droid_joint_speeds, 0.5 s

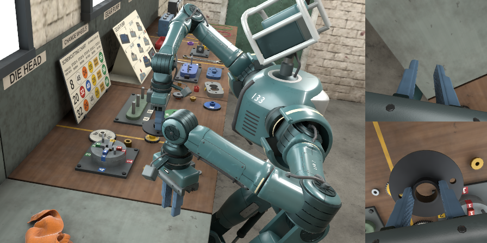R joints 127 27 -116 110 -60 74 86, 388 -82 124, -2 0 -100, 25 97 -1, 39. L joints 111 74 -93 109 -80 105 -113, 394 371 151, 1 1 -100, 52 -85 -1, 25. Torso joints 328. Base. Camera 511 1096 760, -15 -87 -47, -99 12 9

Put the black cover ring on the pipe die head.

[-0.39, -0.41, 0.13, -1.10, -0.06, 0.28, -1.43, 0.99, 0.00, 0.00, 0.00, 0.00, 0.00, 0.00, 0.00, 0.77, -0.001, 0.000, 0.000, 0.000]
